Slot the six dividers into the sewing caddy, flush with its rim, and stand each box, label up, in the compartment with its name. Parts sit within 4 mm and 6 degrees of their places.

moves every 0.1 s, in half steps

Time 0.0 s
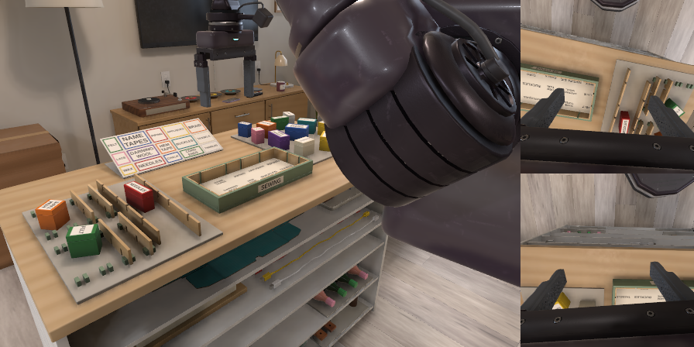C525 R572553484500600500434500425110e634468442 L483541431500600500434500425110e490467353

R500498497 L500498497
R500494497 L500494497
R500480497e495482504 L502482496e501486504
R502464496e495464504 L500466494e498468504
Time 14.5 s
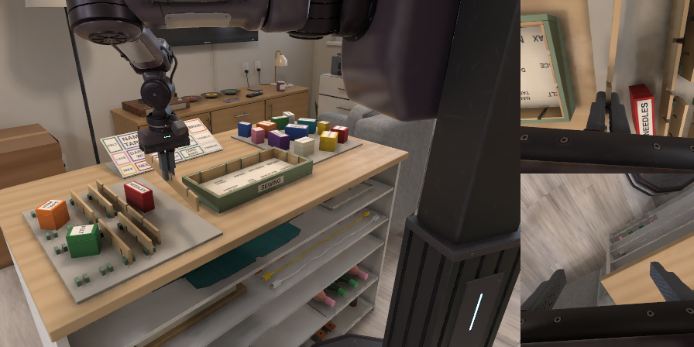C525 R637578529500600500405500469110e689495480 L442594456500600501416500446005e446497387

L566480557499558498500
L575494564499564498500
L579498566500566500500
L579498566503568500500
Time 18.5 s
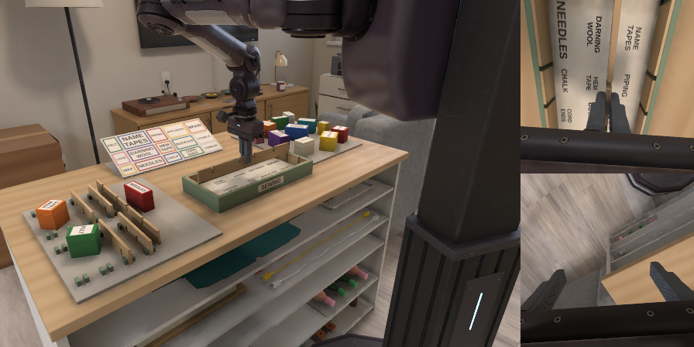C525 R637578529500600499405500469110e689496480 L488601496500600500432500574005e453497441

L497504497502498499500
L500508497
L500510497
L499510498
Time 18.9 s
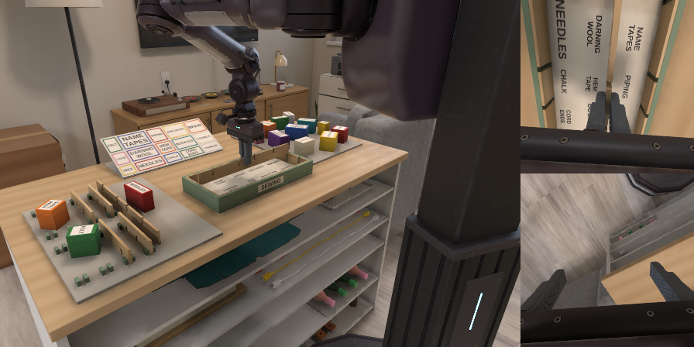C525 R637578529500600500405500469110e689496480 L488603496501600500432500573005e452497441

L499510498
L500508497e504496507
L500508497e505498509
L499508498
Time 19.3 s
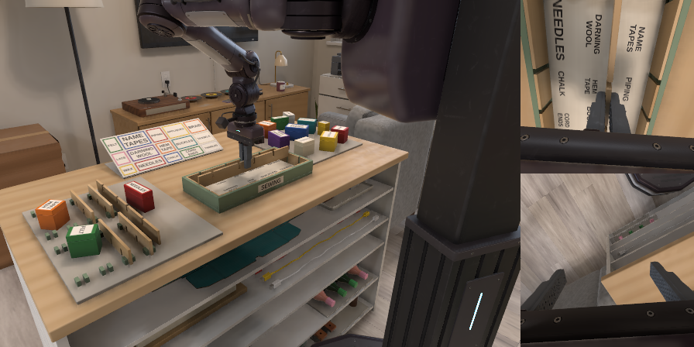C525 R637578529500600499405500469110e689496480 L488605496500600500432500573005e453498442

L499510498
L500510497
L500508497
L499508498
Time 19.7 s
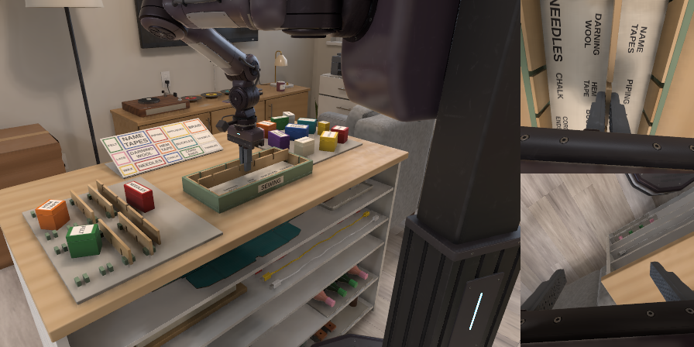C525 R637578529500600499405500469110e689496480 L488608496500600500432500573005e453499443

L499508498
L500510497
L500510497
L499508498
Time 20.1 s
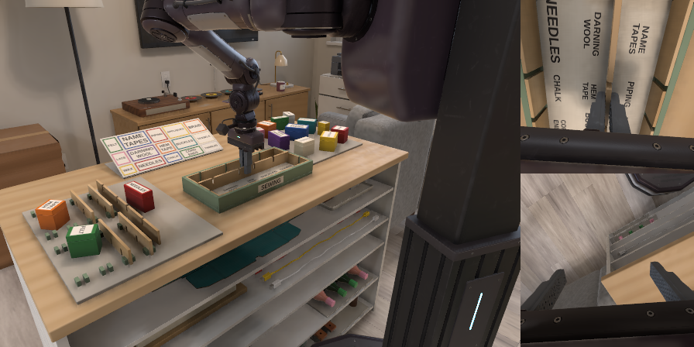C525 R637578529500600500405500469110e689496480 L488610496500600500432500573005e454500443

L499508498
L500506497
hold
hold
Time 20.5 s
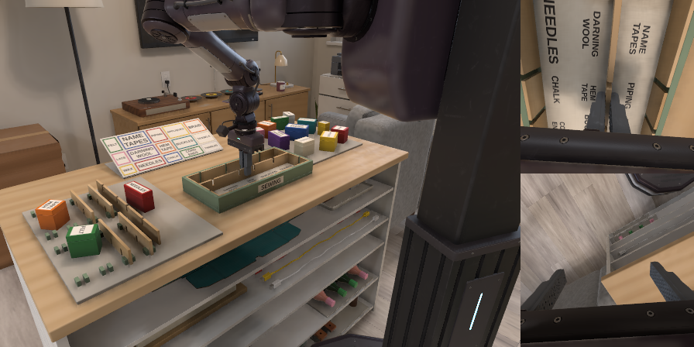C525 R637578529500600500405500469110e689496480 L488611496500600500432500573005e454501443

L499500498
hold
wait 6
L499498498500500500511
hold
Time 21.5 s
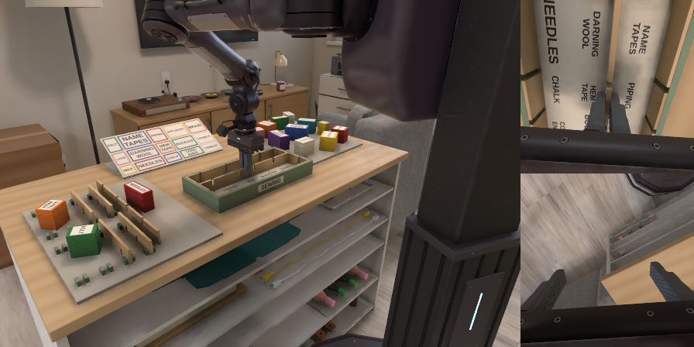C525 R637578529500600499405500469110e689496480 L488611496501600500432500573005e454501443

hold
hold
L500500497
L500494497
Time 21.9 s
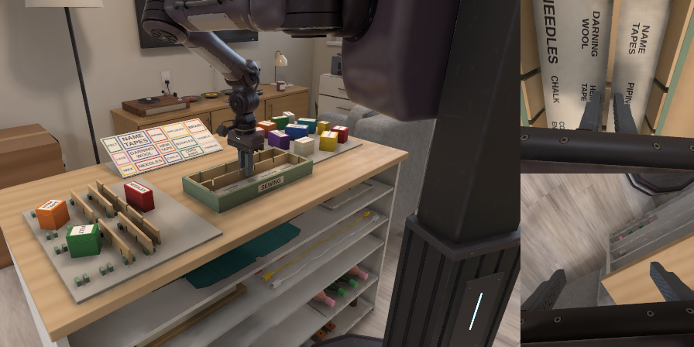C525 R637578529500600500405500469110e689496480 L488611496500600500432500573016e454500443

L500486497
L495462494500504500500
L487434488500508500500
L469424474500518500500
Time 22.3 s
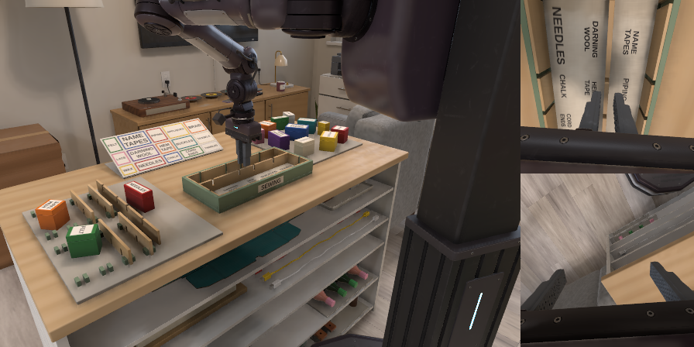C525 R637578529500600499405500469110e689496480 L486600495500600500436500576016e452497440

L447432458500532500506
L424454444500546500500
L407480433500556500500e472482408
L400496426500562500500
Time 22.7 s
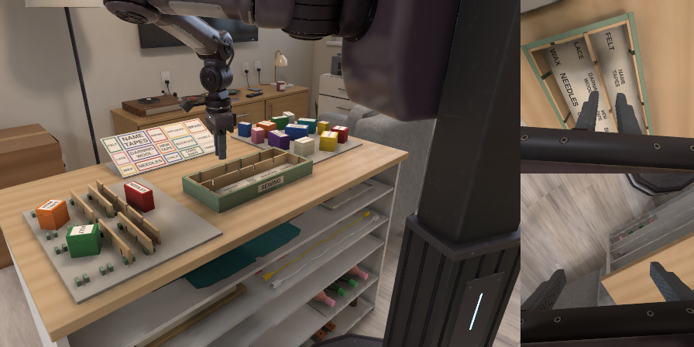C525 R637578529500600500405500469110e689496480 L468592482500600500467500595022e445491422

L399500424500564500500
L397500423498564501500
L397500425498564501500
L397500425500566500500
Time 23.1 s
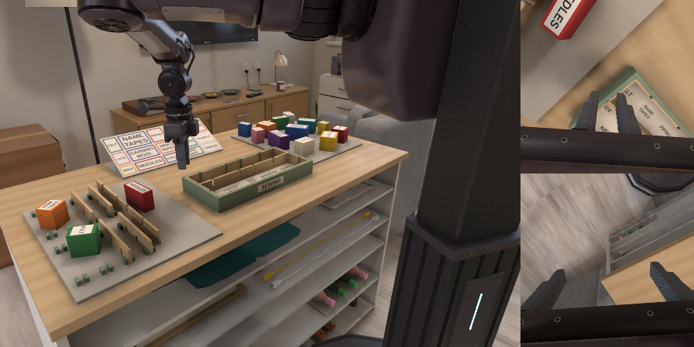C525 R637578529500600500405500469110e689496480 L446592465501600500515500599022e444494400

L399500424501566502500
L400498426501564502500
L401500427498562501500
L416510438498554501500
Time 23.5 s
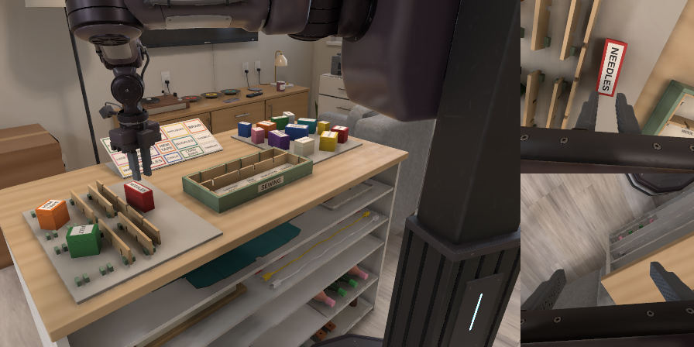C525 R637578529500600500405500469110e689496480 L424593449501600500558500581022e446497385

L432522450501544502500
L454526466501530502500
L477522480498518501500
L493512492
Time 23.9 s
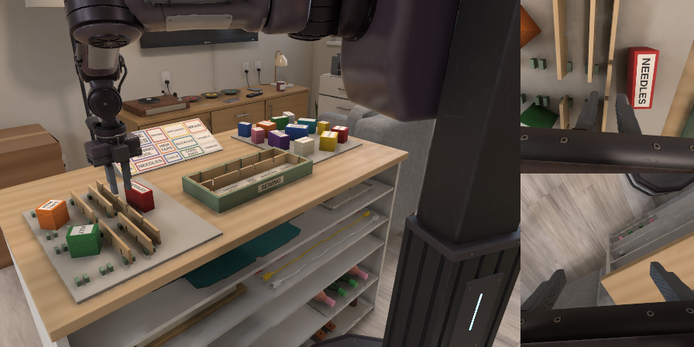C525 R637578529500600500405500469110e689496480 L415598443500600500573500568022e447498383

hold
hold
hold
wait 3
L503500500
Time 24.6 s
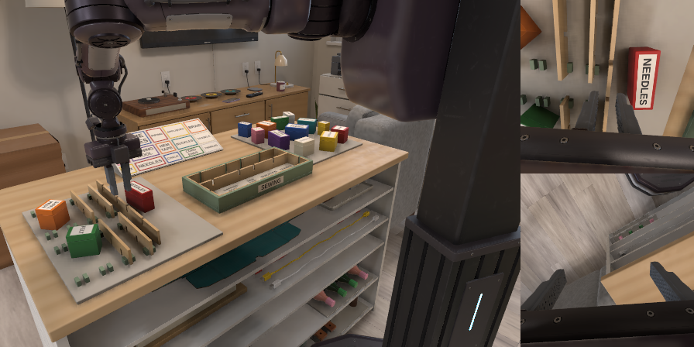C525 R637578529500600500405500469110e689496480 L415598443500600500573500568022e447498384

hold
hold
hold
L503504500
L503514500
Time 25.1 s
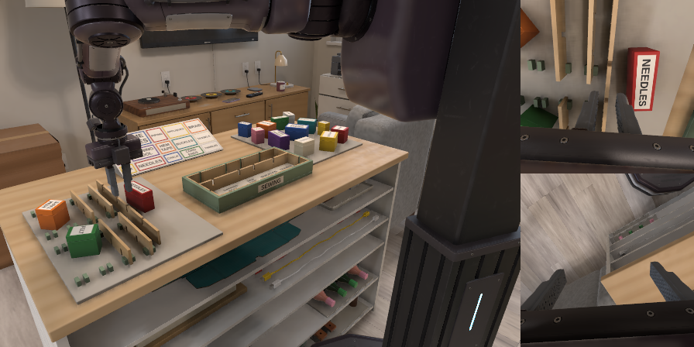C525 R637578529500600500405500469110e689496480 L415600443500600500573500568022e446498384

L504530499
L503544497
L502544499
L502538499503500500478
